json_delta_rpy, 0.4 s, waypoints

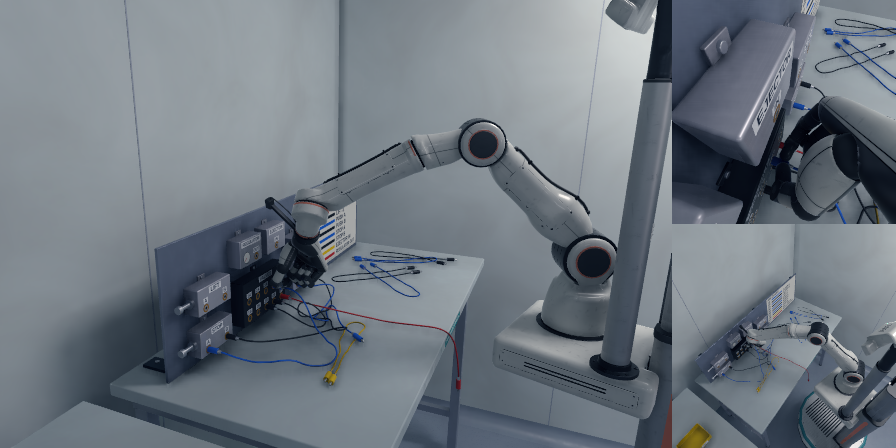R 728 331 939, 34 39 -86, 26 -91 -31, 0, tips 24 53 154, 26 79 158, 9 64 89, -14 61 79, -32 60 72. Base. Camera -225 1230 1471, 62 -74 -26, -77 -64 1

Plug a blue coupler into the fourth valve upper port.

{"arm": {"position": {"x": -0.2, "y": 0.9, "z": -0.5}, "rotation": {"roll": -0.1, "pitch": 0.0, "yaw": 0.0}, "thumb": {"thumb_x": -0.1, "thumb_y": -1.2, "thumb_z": 0.1}, "index": {"index_x": -0.4, "index_y": 1.4, "index_z": -0.1}, "middle": {"middle_x": 0.0, "middle_y": 0.0, "middle_z": 0.1}, "ring": {"ring_x": -0.2, "ring_y": 0.3, "ring_z": -0.4}, "little": {"little_x": 0.5, "little_y": 0.0, "little_z": 0.1}}, "base": {"forward": -0.1, "left": 0.2, "turn_left": 0.0}}
